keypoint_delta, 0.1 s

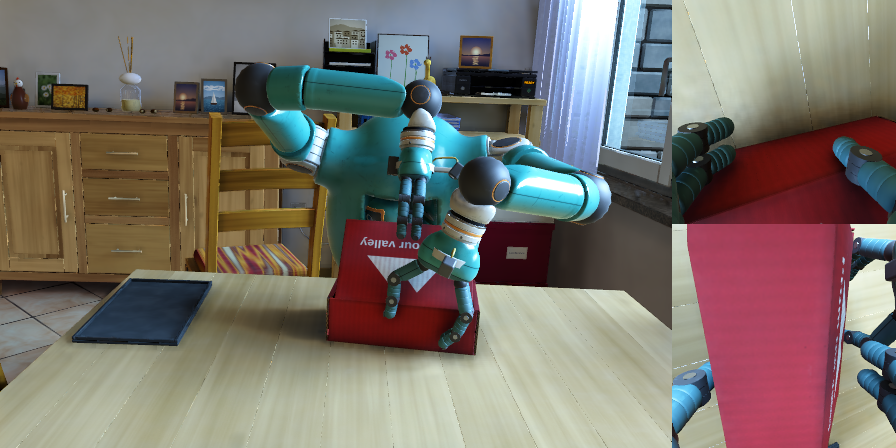R 132 269 1036, -7 94 -33, -12 -34 -93, 101, tips 0 -54 146, 12 64 144, -12 64 144. L 139 370 898, -33 94 3, -90 -33 29, 74, tips 0 46 145, 12 -45 146, -12 -45 146. Base. Camera 422, 1 24 97, 100 -3 0

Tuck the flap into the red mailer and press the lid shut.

R504486524494501468497481485t500495500i500495502m500495502 L500500500496499502504502499t500500501i500500500m500500500 B500500500
